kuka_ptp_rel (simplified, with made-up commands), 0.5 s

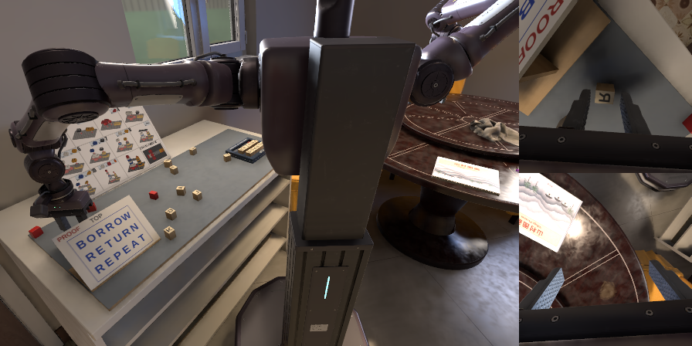R joints -5 130 -3 105 -69 36 112, 398 -465 279, 0 0 -100, 0 100 0, 110. L joints 74 139 -109 94 -60 10 49, -4 650 58, 0 0 -100, -7 100 0, 38. Torso joints 688. Base. Camera -552 161 582, 84 -2 -53, -3 -100 -1

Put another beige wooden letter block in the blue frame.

L: PTP_REL {A1 0.89, A2 -1.18, A3 -2.19, A4 -0.88, A5 1.56, A6 -0.53, A7 -0.77}
